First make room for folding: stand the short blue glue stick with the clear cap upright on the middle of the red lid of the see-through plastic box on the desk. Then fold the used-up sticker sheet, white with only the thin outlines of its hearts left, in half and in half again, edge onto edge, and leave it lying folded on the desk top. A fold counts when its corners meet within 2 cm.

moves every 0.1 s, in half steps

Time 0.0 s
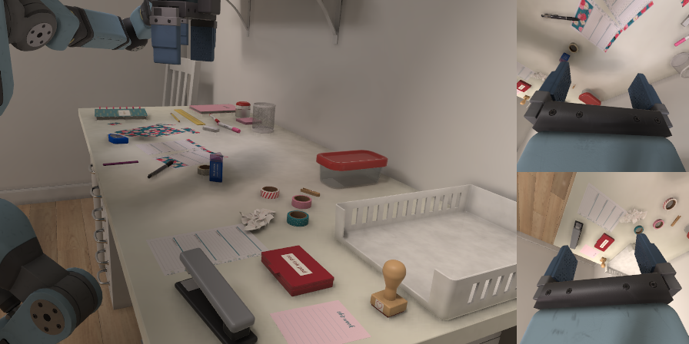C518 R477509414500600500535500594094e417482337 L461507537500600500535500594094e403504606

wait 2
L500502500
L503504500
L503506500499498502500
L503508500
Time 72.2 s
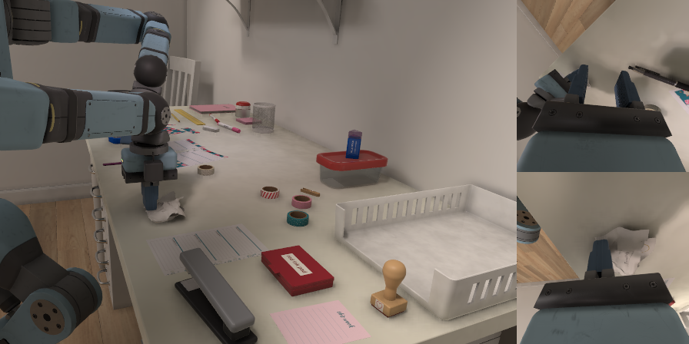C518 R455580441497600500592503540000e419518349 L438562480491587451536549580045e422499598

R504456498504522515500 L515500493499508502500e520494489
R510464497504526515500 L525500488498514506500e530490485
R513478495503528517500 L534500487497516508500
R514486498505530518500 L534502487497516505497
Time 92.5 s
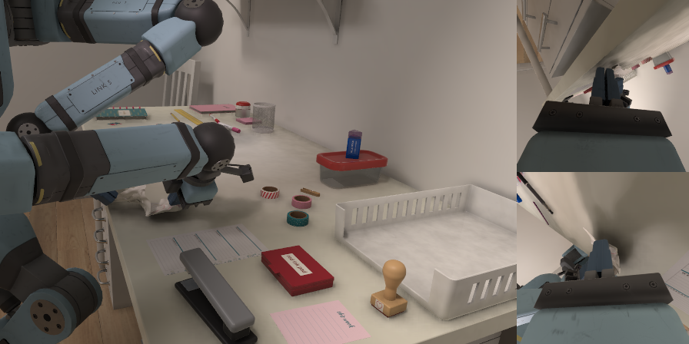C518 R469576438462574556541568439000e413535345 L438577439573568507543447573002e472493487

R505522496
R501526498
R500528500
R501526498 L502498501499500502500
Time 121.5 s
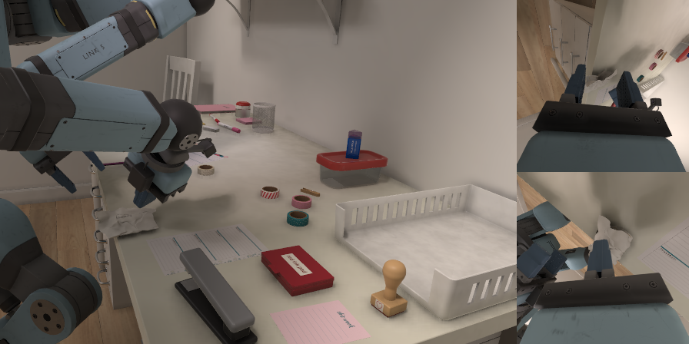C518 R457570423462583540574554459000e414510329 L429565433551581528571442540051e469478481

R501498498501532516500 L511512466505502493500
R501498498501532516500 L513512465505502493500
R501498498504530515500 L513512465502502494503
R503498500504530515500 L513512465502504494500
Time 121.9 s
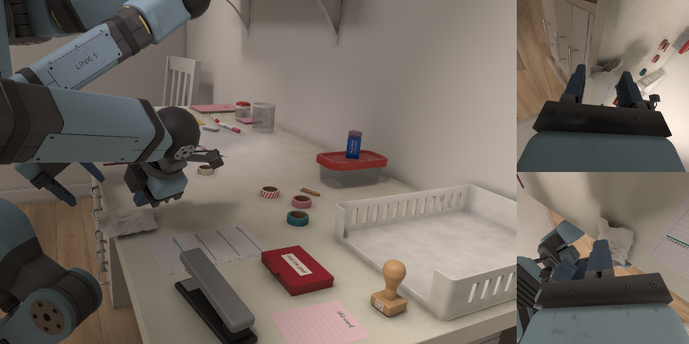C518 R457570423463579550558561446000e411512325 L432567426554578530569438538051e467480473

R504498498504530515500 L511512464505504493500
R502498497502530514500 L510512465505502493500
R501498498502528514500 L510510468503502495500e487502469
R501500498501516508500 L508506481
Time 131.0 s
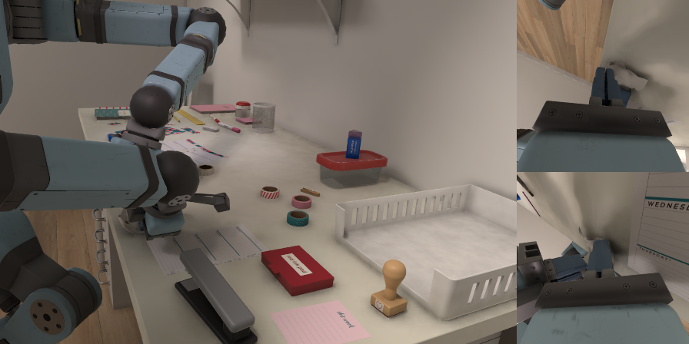C518 R460580421466571562534570438000e408522323 L447574425474591468584538539002e471497532

L515500506486492530500
L519502508491490530500
L517504510493488531500
L519504508493488531500
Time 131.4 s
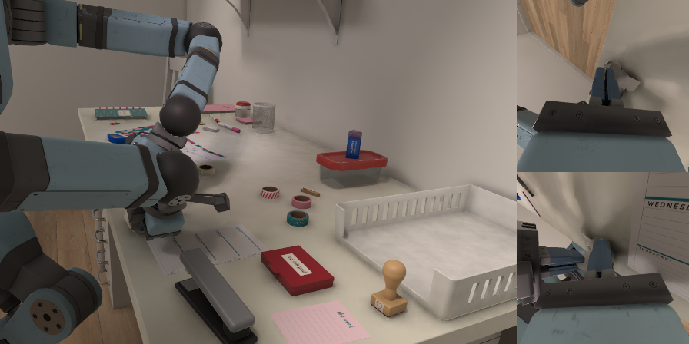C518 R460580421466571562534570438000e408522323 L451574427456580459569559542002e468506541

L520508509496492534500
L519512508500494532500
L514510505502496518500
hold
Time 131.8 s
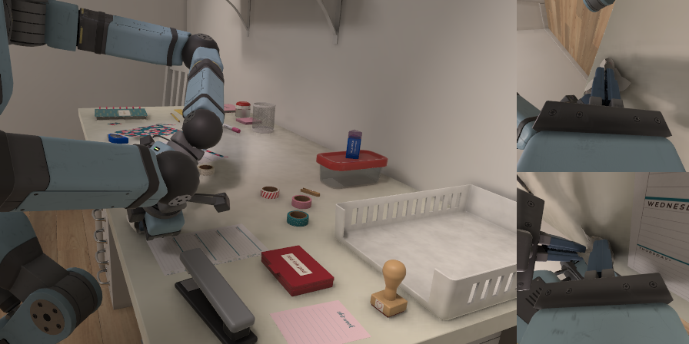C518 R460580421466571562534570438000e408522323 L454575429444571456555571544002e466513544

L500502500
L500502500500500500500
L502504501
L508512503e501498498
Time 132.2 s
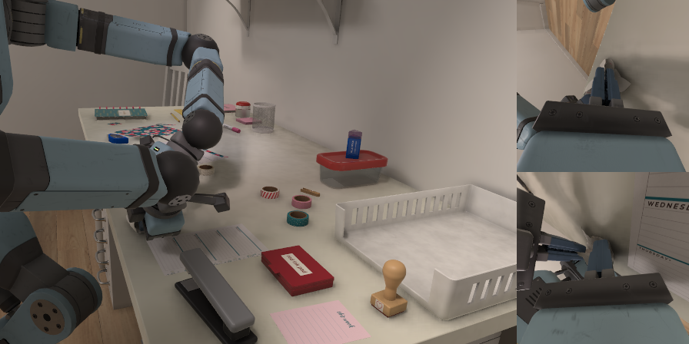C518 R460580421466571562534570438000e408522323 L454576429444571456556571543002e466513544

L513518506
L511522505
L509524504
L508524503
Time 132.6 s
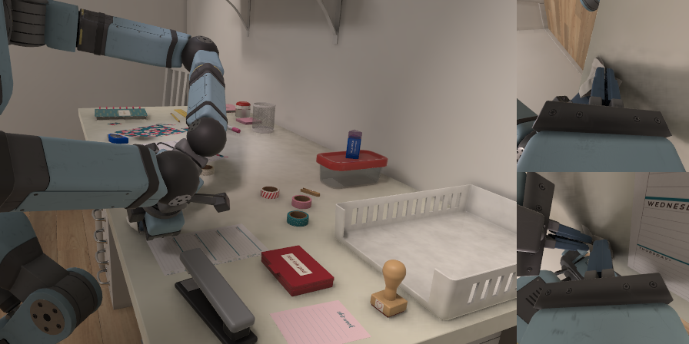C518 R460580421466571562534570438000e408522323 L456580430444570456556571543002e466515543

R498514499 L506522502
R500504497 L503518502
R503492492
R516488474
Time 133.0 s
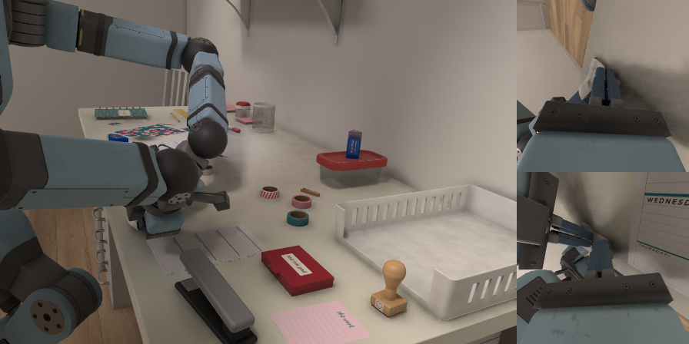C518 R460579419467571561534570437000e408522322 L456580430444570456556572542002e466516544

R526490457 L503518502
R529490452
R523482457498500499500
R511462471497502498500e497464480
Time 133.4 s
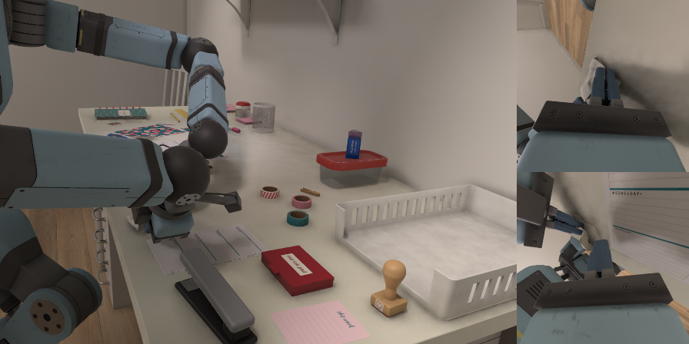C518 R465576410467572561534569437000e406519319 L456580430444570455555572542002e466516544

R495446487494502498500
R481456506494500498500
R471476524496500499500
R464492541496500499500
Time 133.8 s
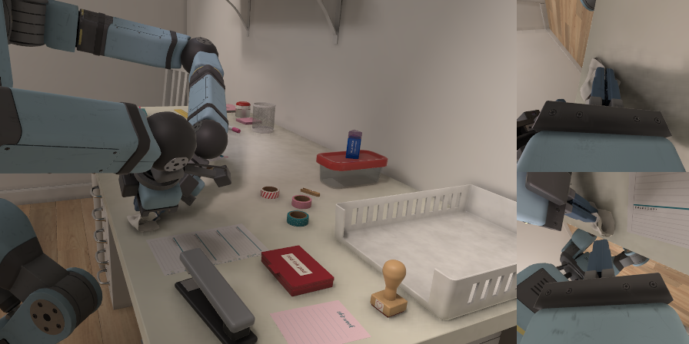C518 R460567412469575558535566433000e406511316 L456580430444570455555572542002e466515544

R463502545497500498500
R478504528
R493504507
hold
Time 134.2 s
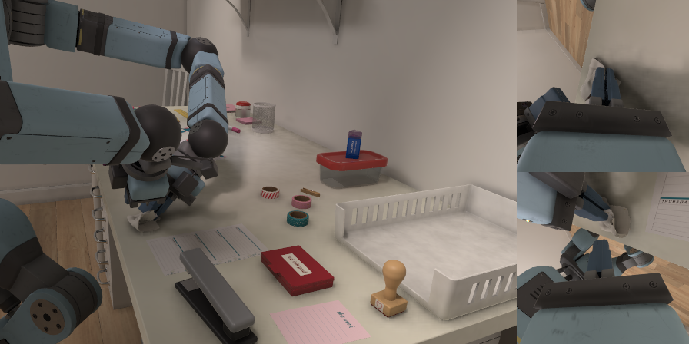C518 R455567417470576557536565433000e406510316 L456580430444570455555572542002e466515544

R503502500 L502518501
hold
hold
R504504501
hold
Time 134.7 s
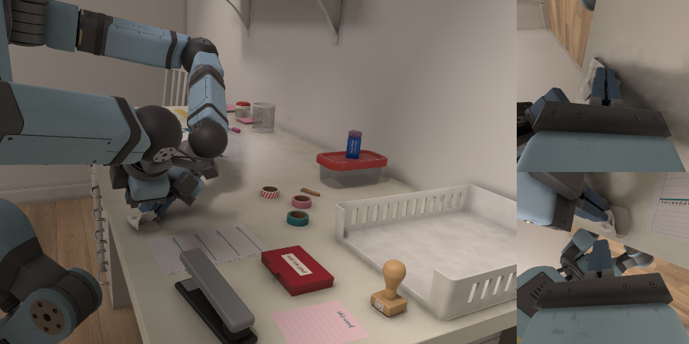C518 R456567418470576557536565433000e407511317 L456580430444570455555572543002e466515544

hold
hold
R504522505
R506540509
R506542509
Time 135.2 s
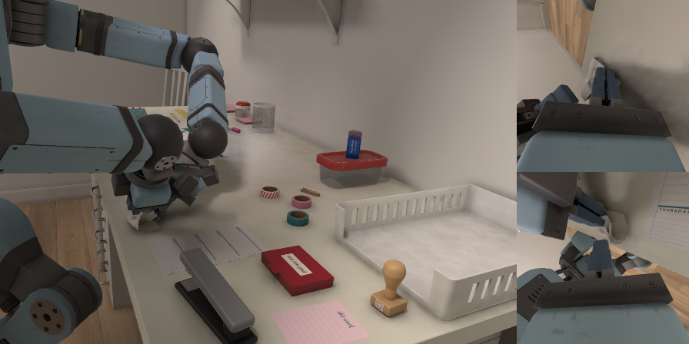C518 R456571419470576557536565433000e407513318 L456580430444570455555572543002e466515544

R508536506
R508534503
R507532505
R505528503
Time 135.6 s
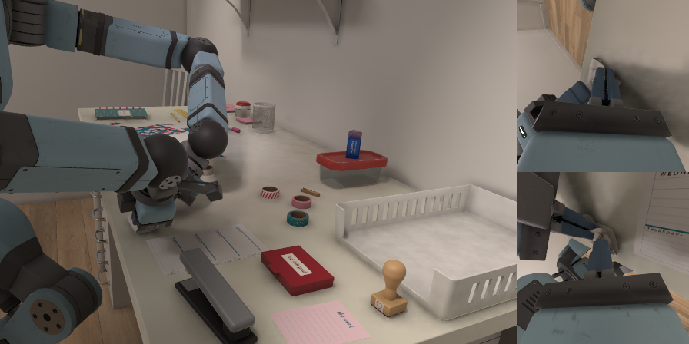C518 R458578419470576557536565433000e408517320 L456580430444570456556571543002e466515544

R500526503
R500526503
R500528500
R500524500
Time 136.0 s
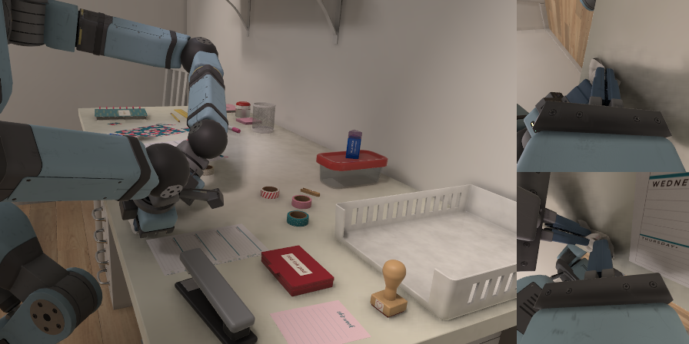C518 R458580420470576558536565433000e408519321 L456580430444570455556571543002e466515544

R500524500
hold
hold
L502504501
L502492501504500501510
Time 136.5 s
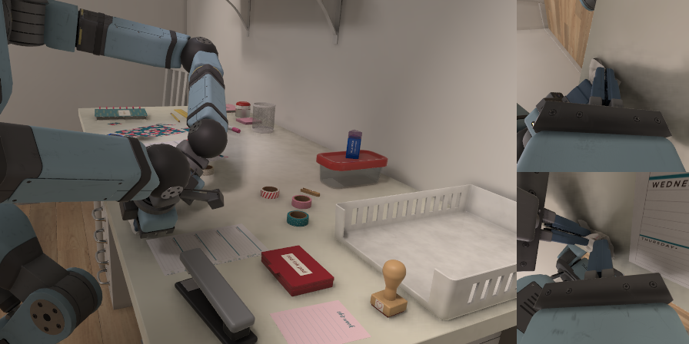C518 R458580420469575558536566433000e408519321 L456580430444570456556571543002e466515544

L503488500
L503488500500500500521
hold
L506498502
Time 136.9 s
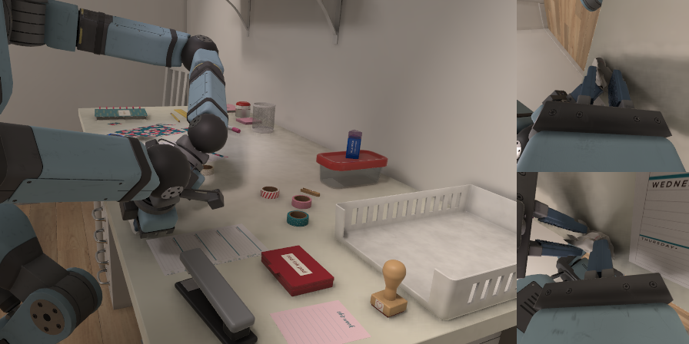C518 R458580420469575558536566433000e408519321 L456577430444571456556571544023e466514544

L518492513
R498524499496500499500 L530484526500500500511e495482521
R499526502486500492500 L518476540502500497500
R499526502475500487500 L499472550506500495513
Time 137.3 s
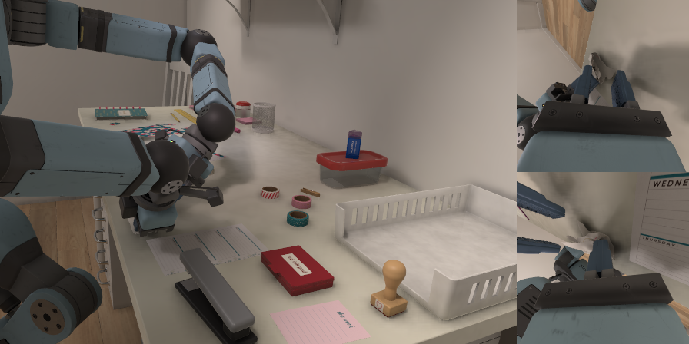C518 R458580420472580553538560430000e408517322 L459573437446572457557569544044e465510549

R499528502467500484500 L481470555509500491500
R499530502465500483500e524446529 L475472553510502490512
R499530502467500481500e525444534 L473476549510504485500
R497532500467500481500 L472482544514508480512
